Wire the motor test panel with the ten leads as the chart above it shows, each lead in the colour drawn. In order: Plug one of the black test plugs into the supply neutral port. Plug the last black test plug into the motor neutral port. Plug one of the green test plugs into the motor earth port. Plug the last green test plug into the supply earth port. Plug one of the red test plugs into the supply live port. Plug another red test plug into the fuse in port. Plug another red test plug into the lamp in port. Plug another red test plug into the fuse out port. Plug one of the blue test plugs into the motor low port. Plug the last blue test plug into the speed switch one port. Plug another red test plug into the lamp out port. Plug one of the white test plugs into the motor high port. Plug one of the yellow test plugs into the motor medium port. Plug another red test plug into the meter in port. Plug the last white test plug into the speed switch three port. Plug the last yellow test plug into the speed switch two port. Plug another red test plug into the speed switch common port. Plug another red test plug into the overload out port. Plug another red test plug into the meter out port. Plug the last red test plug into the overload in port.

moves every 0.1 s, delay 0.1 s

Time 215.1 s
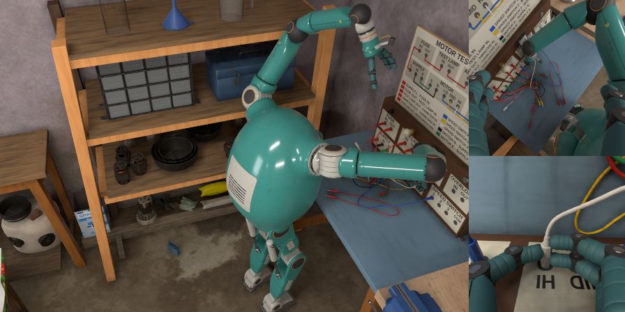C542 R703828566521597507462501592005t500488630i512510630m488510631e668737499 L635688569548585478440513421126t500575645i512426647m488426647e565674632

R500498500t500498500i500502500m500502500
R497489499t500497500i500503500m500504500
R494479498500499500500t500496500i500504500m500504500
R489467497500493500500t500495500i500505500m500506500
R484459498500484501500m500505499e489479483
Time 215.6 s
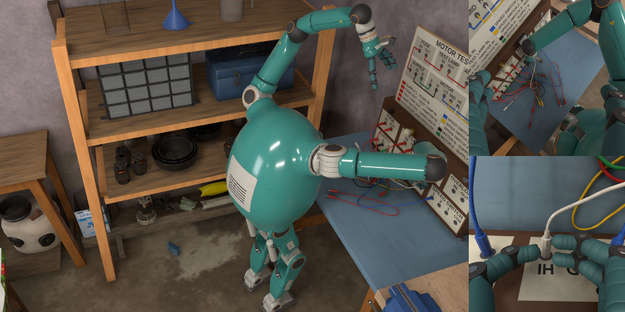C542 R702822565521597508460501592013t500484630i512514630m488514632e667735497 L635688569548585478440513421126t500575645i512426647m488426647e565674632

R475458503500472501500m500503499
R465464508501462501500
R458478515501457502500
R454488521501456502500
R452496524500455502500e504497510
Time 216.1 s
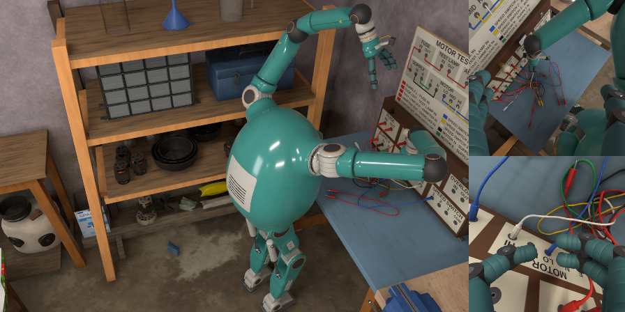C542 R682804571509598520411499545019t500481630i512517631m488518631e662727489 L635688569548585478440513421126t500575645i512426647m488426647e565674632

R452499525500456501500e507499517
R451500526500456502500e509500522
R452500525500456502500e510501527
R452500525500455502500e511502532
R452502525499456502500e511504538
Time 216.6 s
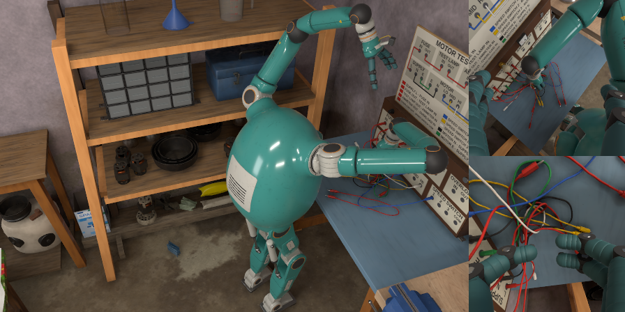C542 R658804583492598520404497473019t500481630i512517631m488518631e665727498 L635688569548585478440513421126t500575645i512426647m488426647e565674632

R453504525499456501500e510506544
R454511525499456501500e509510549
R463528519499456502500e508520549
R476540514499458501500e506527543
R488547507500470500500e504530531
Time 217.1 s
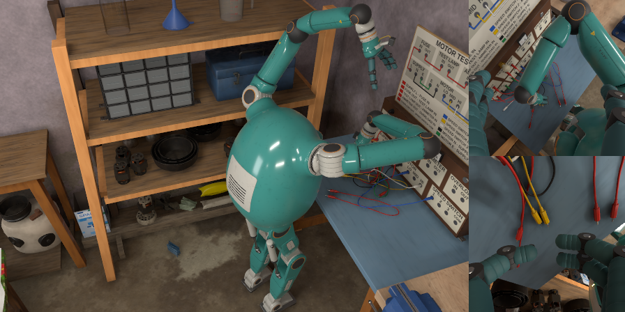C542 R634814595479598502461494408019t500481630i512517631m488518631e671735527 L635688569548585478440513421126t500575645i512426647m488426647e565675632

R496547503500483500500e502528518
R500538500e501522509
R500527500501498500500
R500515500
R500505500
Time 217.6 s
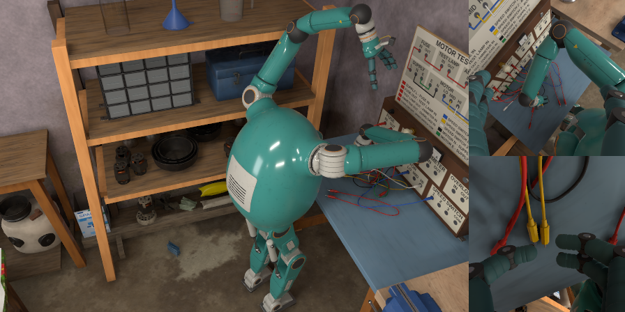C542 R633832596478598499476494403019t500481630i512517631m488518631e671746533 L635688569548585478440513421126t500575645i512426647m488426647e565675632

hold
hold
R480503505498502494500
R463508509497504489500
R470512508498503491500
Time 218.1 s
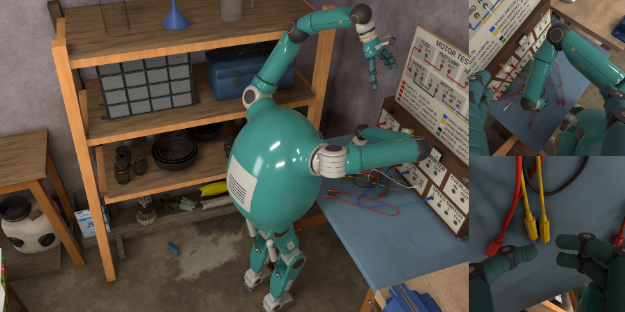C542 R625834598486599498473494404019t500481630i512517631m488518631e670746541 L635688569548585478440513421126t500575645i512426647m488426647e565675632

R489514503
R499516499
R503516499
R511511498
R520505495
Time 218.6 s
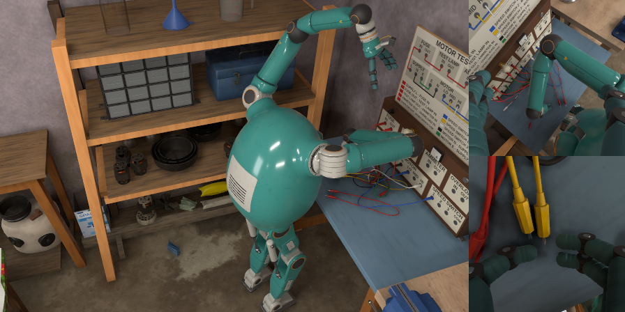C542 R623841598489599497472494404019t500481630i512517631m488518631e669750545 L635688569548585478440513421126t500575645i512426647m488426647e565675632

R525501493
R525500492t500501500
R522500493
R516501495
R503500500t500500499e500497500
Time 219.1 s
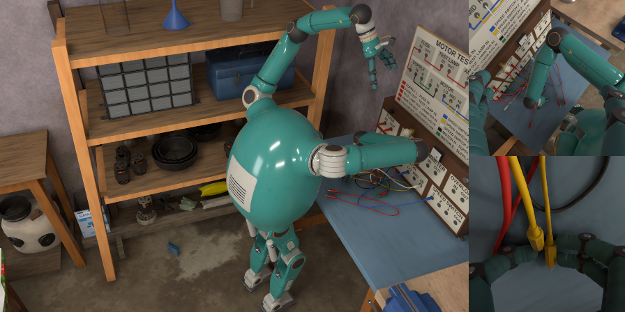C542 R635841595489599497472494404019t500482630i512517631m488518631e671749537 L635688569548585478440513421126t500575645i512426647m488426647e565675632

R492500503e499498508
R491502503e499500507
R496503501
R499503500t500499501
Ri500501501
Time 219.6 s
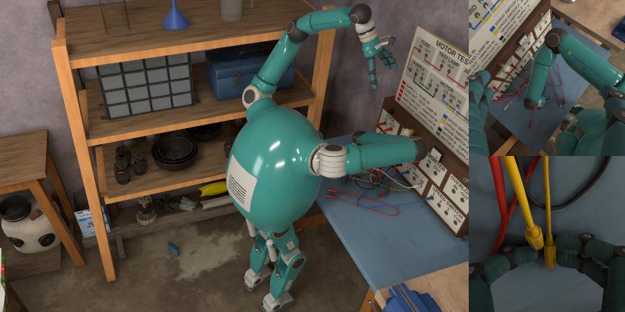C542 R634842596489599497472494404018t500482628i512517630m488518631e671749538 L635688569548585478440513421126t500575645i512426647m488426647e565674632

Rt500499502
hold
R500502500
R501500499
R503498499t500498503
Ri500501501
hold
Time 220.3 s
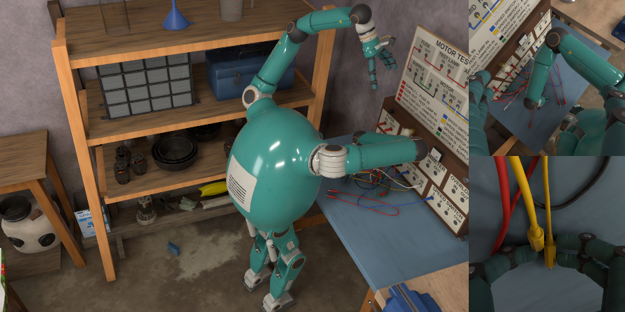C542 R634841595489599497472494404019t500481630i512518631m488518631e671749538 L635688569548585478440513421126t500575645i512426647m488426647e565675632

R501500500i500500499
Rt500499500
hold
Rt500506499i500495500m500495500
Rt500506499
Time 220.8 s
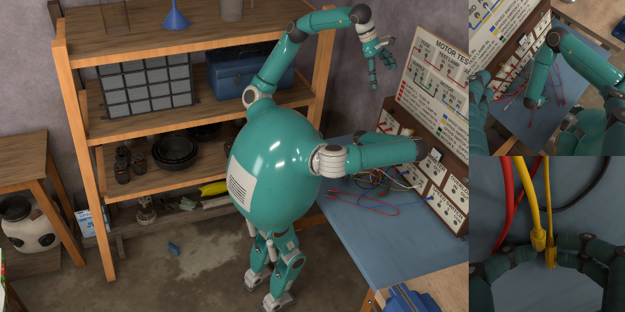C542 R635841595489599497472494404020t500481630i512518630m488517631e671749538 L635688569548585478440513421126t500575645i512426647m488426647e565675632

Rt500500499i500499500m500495500
Ri500502500m500495500
Rm500495500
Rm500495500
Rm500495500
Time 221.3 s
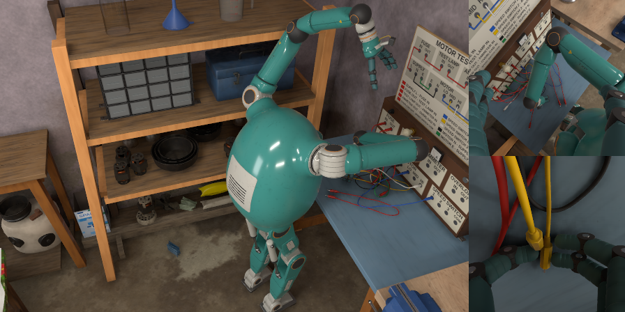C542 R635841595489599497472494404014t500482629i512517631m488510631e671749538 L635688569548585478440513421126t500575645i512426647m488426647e565675632

Rm500495500
Rm500497500
Rt500508497i500495498m500496497
Rt500514493i500490495m500491494
Rt500518490i500486493m500487491
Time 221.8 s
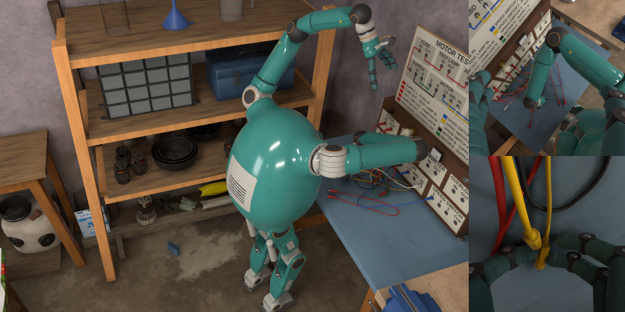C542 R635841595489599497472494404009t500484629i512515630m488506631e671749538 L635688569548585478440513421126t500575645i512426647m488426647e565675632

R500497500
R500490500m500486492
R500485500t500516490i500491496
R500485499t500513492i500493497m500488493
R500489499t500512493i500494498m500488494
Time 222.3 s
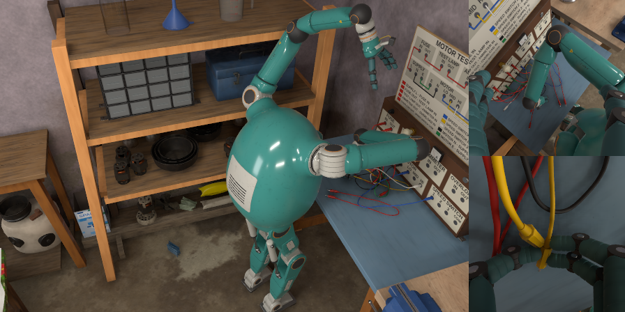C542 R635837595489599497472494404005t500486629i512511628m488507631e671745537 L635688569548585478440513421126t500575645i512426647m488426647e565675632

L500500500
hold
hold
R500490500
R500477500
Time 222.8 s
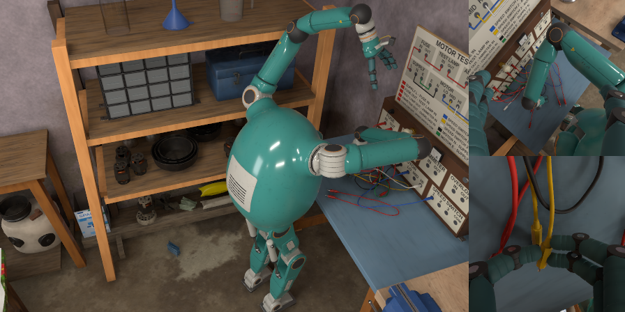C542 R635835595489599497472494404006t500486629i512511629m488507631e671745536 L635688569548585478440513421126t500575645i512426647m488426647e565675632

R500465500500502500500
R500457500500507501500e498472490
R502450499501521501500e497467482
R506450496502534501500e496468472
R519461487502541500500
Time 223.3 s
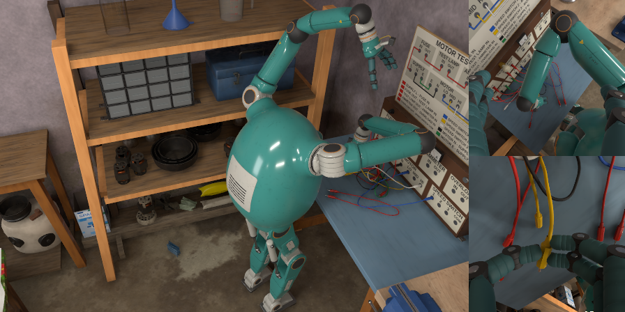C542 R635813595488599501452496412006t500486629i512511629m488507631e670729527 L635688569548585478440513421126t500575645i512426647m488426647e565675632

R532475479502542500500t500513492i500492496m500487493
R535489468502543500500t500515491i500491495m500486492
R533497460502542499500t500516490i500490495m500484491
R535500460502542498500t500517489i500489494m500484490e485496446
R539500466502542498500m500483490e484495457
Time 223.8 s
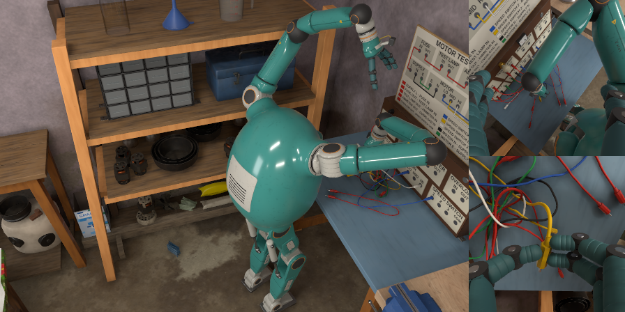C542 R650804582494599513407498465005t500486630i512511629m488507631e666725504 L635688569548585478440513421126t500575645i512426647m488426647e565675632

R546500478501543498500
R550503489501543498500
R552507498500543497500
R550515502500542497500
R543527505500542496500t500516490i500490495m500484491
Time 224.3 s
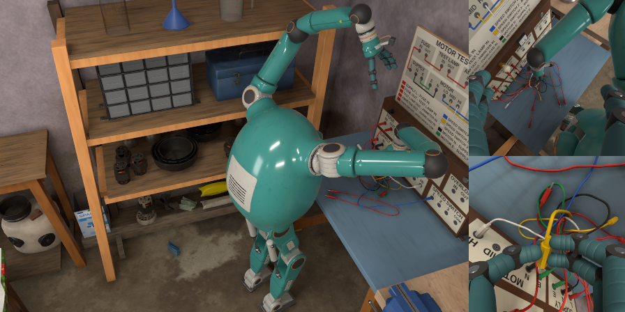C542 R675805572509598515409502542005t500486630i512510630m488507632e662725492 L635688569548585478440513421126t500575645i512426647m488426647e565674632

R535537506499540496500t500517489i500489494m500483490e513513527
R526540507499526498500e512516527
R519537506500512499500t500517488e509517520
R513531504
R509521503
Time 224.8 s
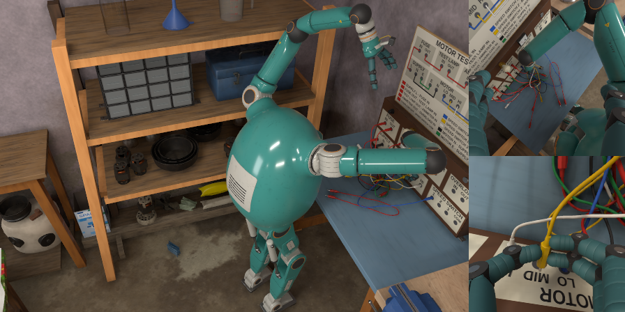C542 R693824575519598506446505584005t500486630i512510630m488507632e669735506 L635688569548585478440513421126t500575645i512426647m488426647e565674632

R504510502t500516489i500490494m500484490
R500503500500500499500t500513492i500493496m500486493
R500500500
hold
hold
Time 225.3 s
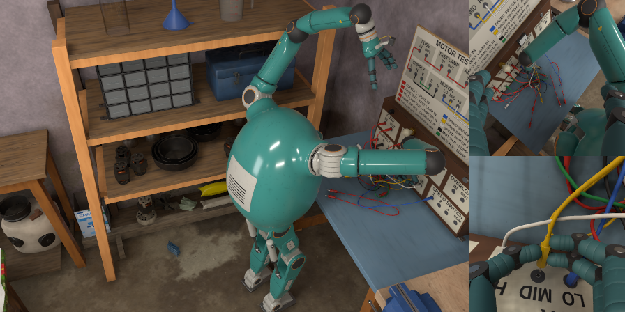C542 R695828575520598506446506584005t500486630i512510630m488507632e670737507 L635688569548585478440513421126t500575645i512426647m488426647e565674632

R501500501
R503499501500501501500
R506499502
R508499503
R509500503
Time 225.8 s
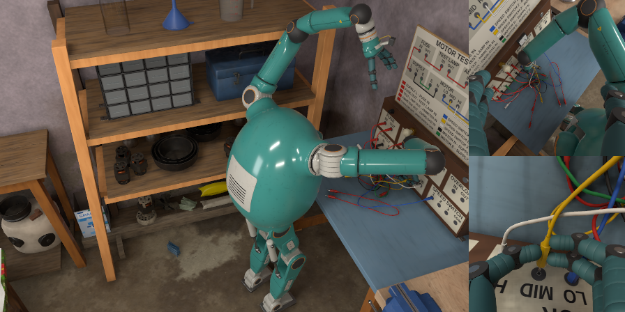C542 R696828576519598506446505584005t500486630i512510630m488507632e670737507 L635688569548585478440513421126t500575645i512426647m488426647e565674632

R509500503
Rt500514491i500491495m500486491
R505500502t500516489i500490494m500485490
R503500501t500517488i500489493m500483489
Rt500518488i500488493
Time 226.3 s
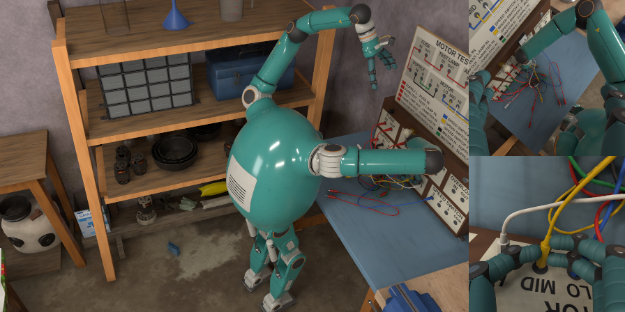C542 R699828577519598506446505584005t500486630i512511630m488506632e670737509 L635688569548585478440513421126t500575645i512426647m488426647e565674632

hold
R503500501
R504500501
hold
hold
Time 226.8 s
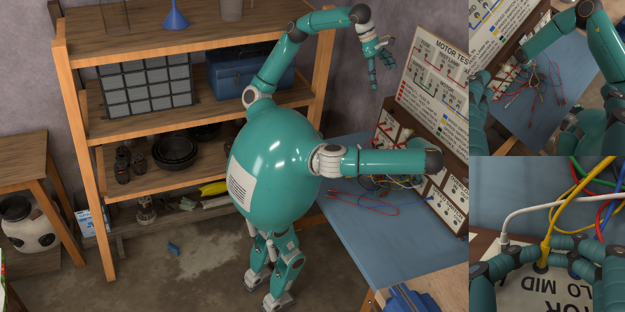C542 R699828577519598506446505584005t500486630i512510630m488507632e670738509 L635688569548585478440513421126t500575645i512426647m488426647e565674632

R501500500500500500500
hold
hold
hold
R500500500
hold
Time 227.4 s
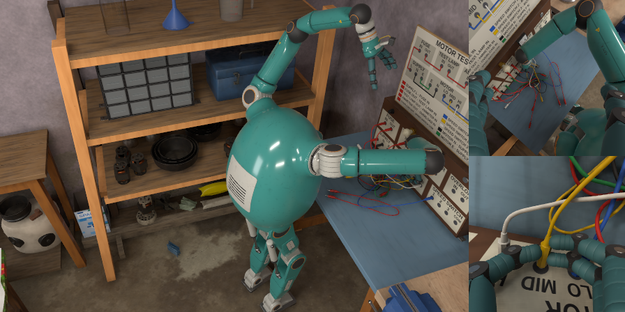C542 R699828577519598506446505584005t500486630i512510630m488507632e670737509 L635688569548585478440513421126t500575645i512426647m488426647e565674632

hold
hold
Ri500489493
Rt500512492i500494496m500490493
Rt500502497i500502499m500503497
Rt500495500i500507501m500510498
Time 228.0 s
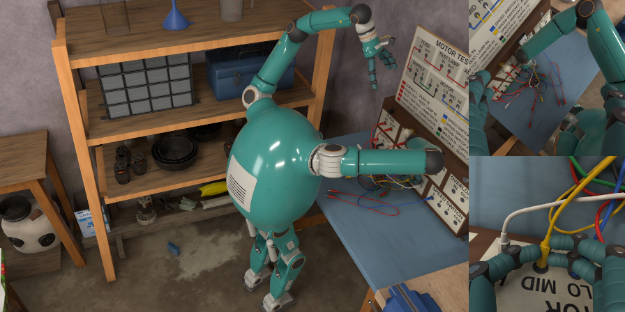C542 R699828577519598506446505584005t500486630i512511630m488507632e670737509 L635688569548585478440513421126t500575645i512426647m488426647e565674632

Rt500494500i500507501m500511499
Ri500506501m500511500
Rt500496500i500503500m500510501
Rt500497500i500501500m500508502
R500502501500501500500i500499500m500507502
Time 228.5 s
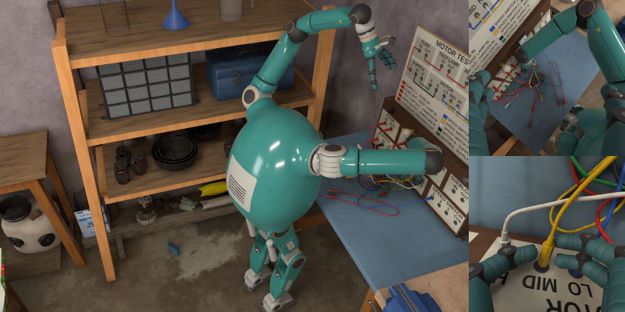C542 R699828576519598506446505584019t500481629i512518630m488517629e670737508 L635688569548585478440513421126t500575645i512426647m488426647e565674632

R501502501501506500500
R501502500502511500500m500506503
R500502499503513500500
R498503498502512500500
R499503498501508501500m500501502
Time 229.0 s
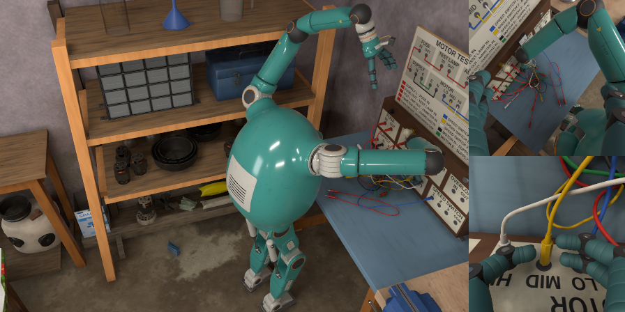C542 R699827577520598507461502592022t500480629i512517631m488522631e670737508 L635688569548585478440513421126t500575645i512426647m488426647e565674632

Rt500500501m500499501
R500503499m500498500
Rm500497499
Rm500496499
R499504498500501500500t500501500m500496499
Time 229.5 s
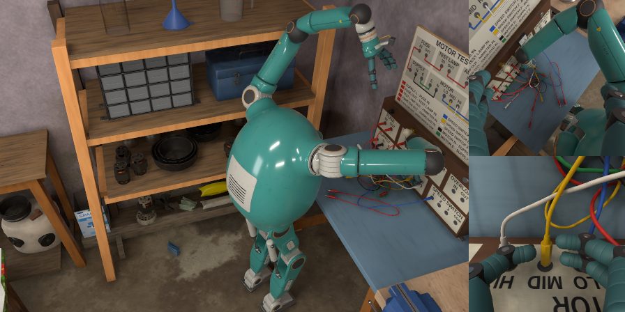C542 R699827577520598507463501593021t500480630i512517631m488521632e670738508 L635688569548585478440513421126t500575645i512426647m488426647e565674632

R498505498i500501500m500496499
hold
Rt500501501m500498500
hold
Rm500499500
Rt500505500i500495500m500494500
Rm500495500
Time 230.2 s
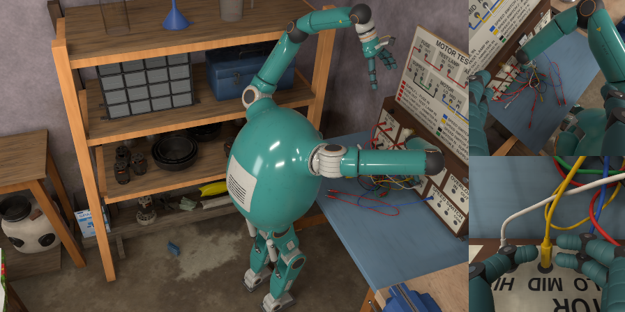C542 R698828576520598506464501593018t500482630i512518631m488516631e670738508 L635688569548585478440513421126t500575645i512426647m488426647e565674632

Rt500504500i500495500m500495500
Rt500503500i500495500m500495500
Rt500498500i500495500m500500499
Ri500495500
Rt500501499i500499499m500498499
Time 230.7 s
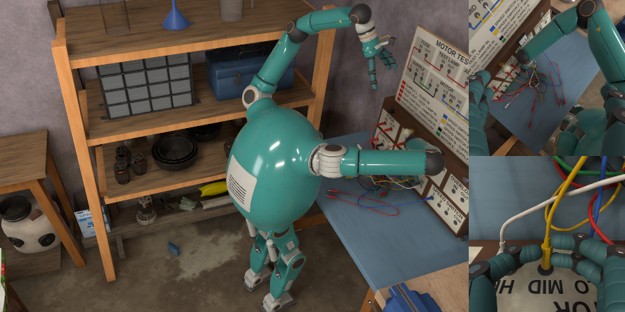C542 R698828576520598507464501593008t500486630i512511631m488511631e670738508 L635688569548585478440513421126t500575645i512426647m488426647e565674632

Rt500508496i500496497m500493498
Rt500514492i500491494m500489495
Rt500516489i500488492m500486492
Rt500515490i500488493
hold
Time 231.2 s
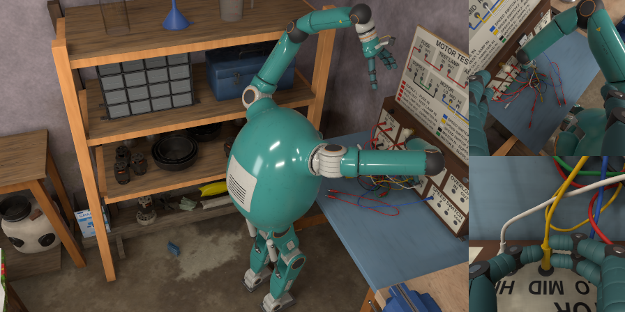C542 R698828576520598506464501593005t500488629i512510630m488511630e670738508 L635688569548585478440513421126t500575645i512426647m488426647e565674632

hold
Ri500488493
R501501499
R505501500
R509501502
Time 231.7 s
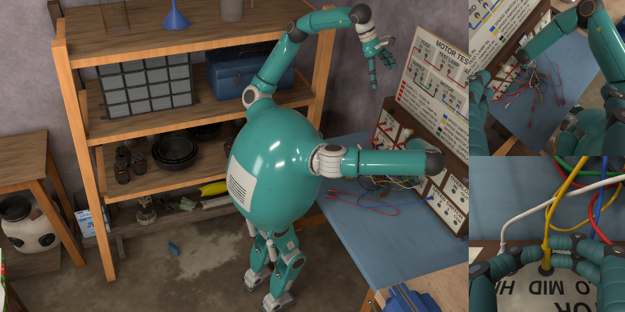C542 R698828576520598507464501593004t500488629i512509630m488511630e670738508 L635688569548585478440513421126t500575645i512426647m488426647e565674632

R512500503
R514500504
R515500504
R516500504
hold
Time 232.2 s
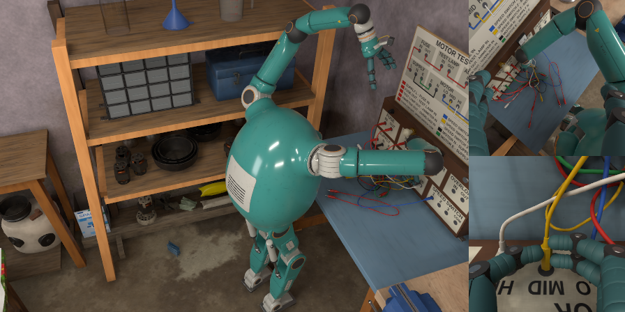C542 R699829576519598506464501593004t500488629i512509630m488510630e670739509 L634688569548585478440513421126t500575645i512426647m488426647e564674632

hold
R508500501
R504500500
R503500500
R503500500500501500500
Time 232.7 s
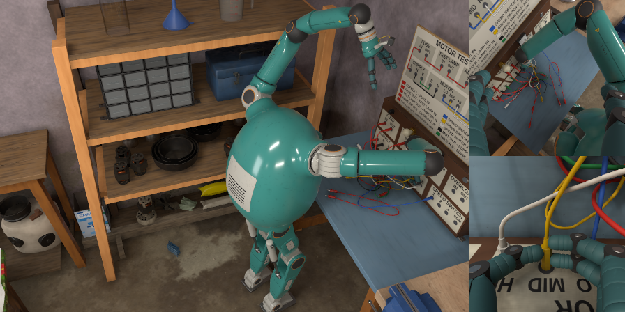C542 R700828577520598506464501593004t500488629i512509629m488510630e670739508 L635688569548585478440513421126t500575645i512426647m488426647e565674632

hold
hold
R502500500t500515490m500486493
R501500499t500510493i500493496m500490495
Rt500501498i500502499m500500498
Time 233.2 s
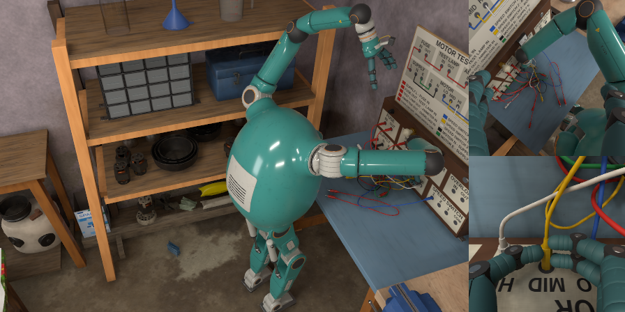C542 R700828576520598506464501593004t500488629i512509630m488511630e670739508 L635688569548585478440513421126t500575645i512426647m488426647e565674632

R500499499t500494501i500508501m500506500
R494493497500503500500t500492502i500508501m500507501
R487487496500508500500t500492502i500507501m500507501
R485485496501523500500t500494501i500503501m500503501e498488499
R485487496501538500500t500499499i500501500e499489505
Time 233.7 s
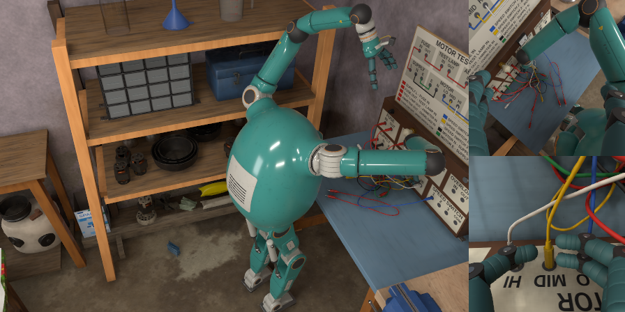C542 R696825575520598504474501596020t500481630i512518631m488518631e670737506 L635688569548585478440513421126t500575645i512426647m488426647e565674632

R484491495501546500500t500501499m500499500e500493508
R483494494500547499500
R483498492500548499500t500501500
R484500492501548499500
R483502492501548499500e501500507
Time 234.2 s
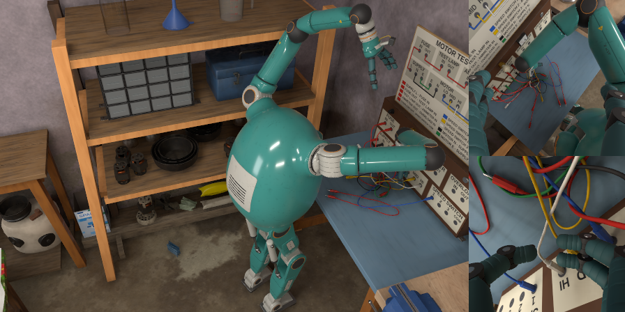C542 R687821571518598488561498579019t500481629i512518631m488518631e670734510 L635688569548585478440513421126t500575645i512426647m488426647e565674632

R484502492500548499500e501499507
R484501491499548499500e501500504
R484502490499547499500e500502501
R485502490499547499500e500501498
R485503491499548499500e500501496
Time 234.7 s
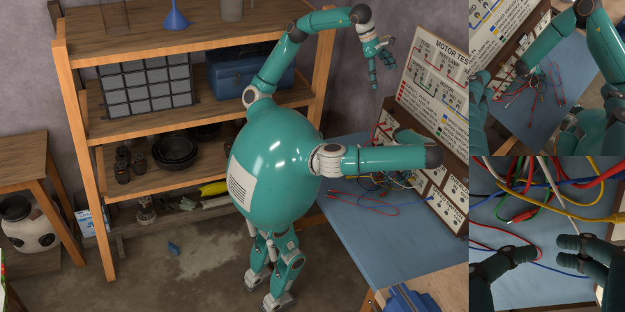C542 R678822566504597477600496503019t500481629i512518631m488517631e670734511 L635688569548585478440513421126t500575645i512426647m488426647e564674632

R486508491499548499500e501505495
R490510494499547499500e500506494
R494515495499547499500e500508495
R497519497499545499500e501510497
R499524498499530500500
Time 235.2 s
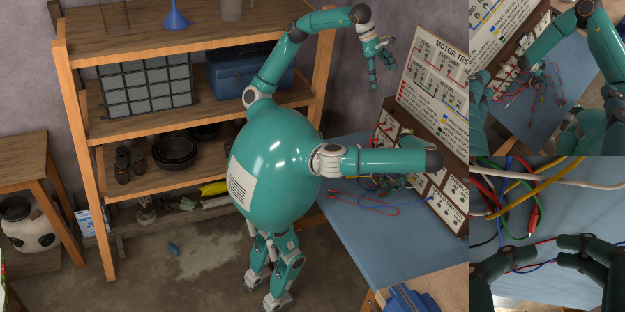C542 R673827562488597479572494431019t500481629i512518631m488517631e670736509 L635688569548585478440513421126t500575645i512426647m488426647e564674632

R500525500499513500500
R499517506500504500500
R497508511
R497503511
R498502509
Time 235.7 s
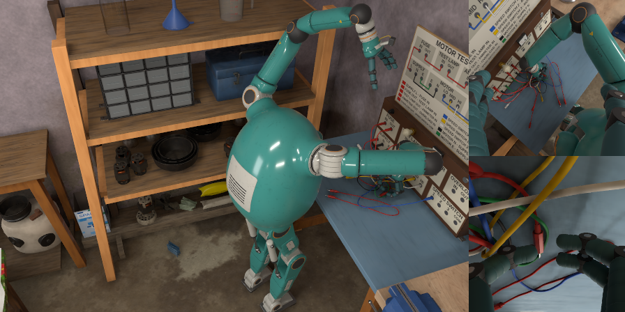C542 R672836566483597481557494418019t500481629i512518631m488517631e671742513 L635688569548585478440513421126t500575645i512426647m488426647e565675632

R499501506
hold
hold
hold
R499500499504501494500
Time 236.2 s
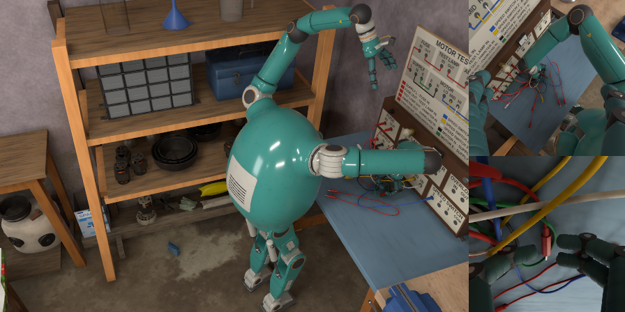C542 R672837567483597481557494418019t500481629i512518631m488517631e671743514 L635688569548585478440513421126t500575645i512426647m488426647e565675632

R499500499508501488500
R499500498509501485500
R499500498509502485500
R499500499510502485500
R499501499510501486500
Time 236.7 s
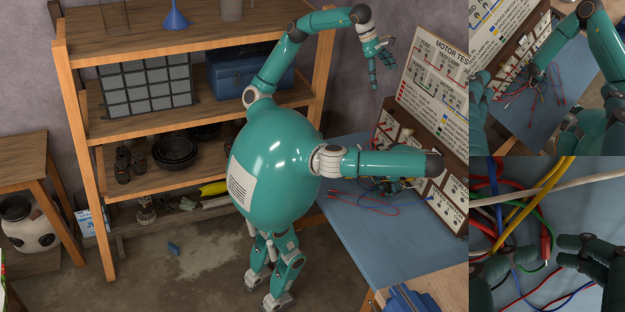C542 R672837567508600498553494416019t500481629i512518631m488517631e670739505 L635688569548585478440513421126t500575645i512426647m488426647e565675632

R499505499506501491500e498500493
R500508500
R501508501
R500507500
hold
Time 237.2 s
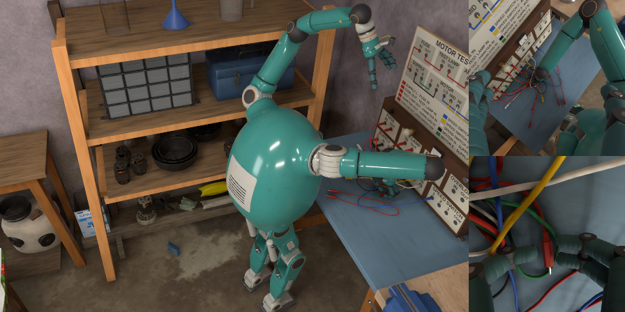C542 R672839567516599503552494415019t500481629i512518631m488517631e669740503 L635688569548585478440513421126t500575645i512426647m488426647e565674632

hold
R500500499
hold
hold
Rt500503500i500497500m500496500
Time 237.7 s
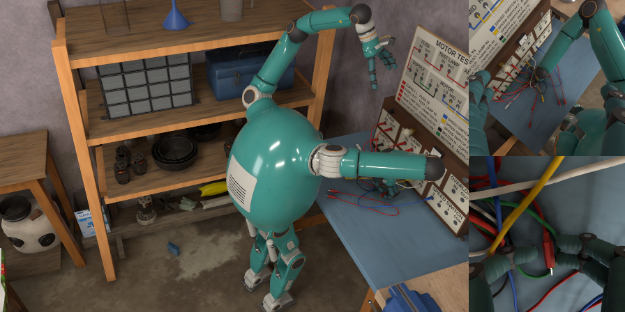C542 R672840567516599503552494415019t500481629i512518631m488517631e669741504 L635688569548585478440513421126t500575645i512426647m488426647e565674632

Rt500504500i500495500m500495500
Rt500504500i500495500m500495500
Rt500504500i500495500m500499500
Rt500503500i500495500m500501500
Rt500503500i500495500
